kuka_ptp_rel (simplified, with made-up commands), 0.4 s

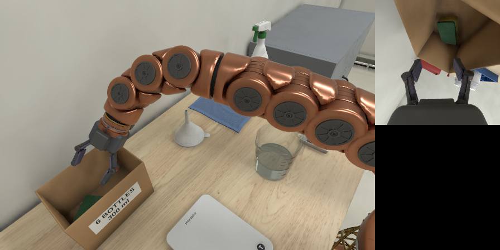R joints -28 23 5 4 33 24 79, 754 442 173, 19 66 -73, -85 -25 -45, 72. Torso joints 564. Camera 335 492 611, 53 -49 -69, -74 -67 -9

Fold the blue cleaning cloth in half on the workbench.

PTP_REL {A1 1.51, A2 -2.23, A3 0.56, A4 0.09, A5 -1.77, A6 2.00, A7 0.16}
GRIP(69.0)
